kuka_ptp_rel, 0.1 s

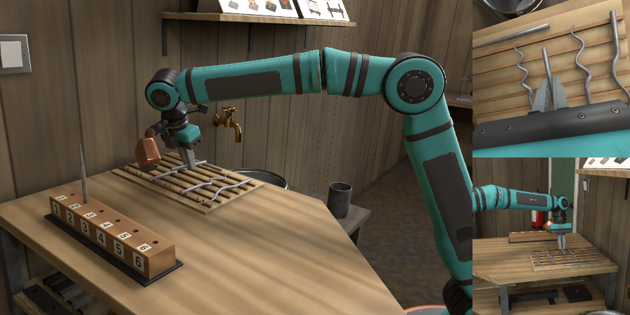R joints -7 21 79 -18 90 -60, 836 30 911, -12 -33 -94, -93 36 0, 8. Base. Camera 409 942 1282, 29 -90 -33, -95 -32 4

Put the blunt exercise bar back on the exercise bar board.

PTP_REL {A1 -0.03, A2 0.27, A3 0.32, A4 -0.32, A5 0.01, A6 0.63}
GRIP(0.3)
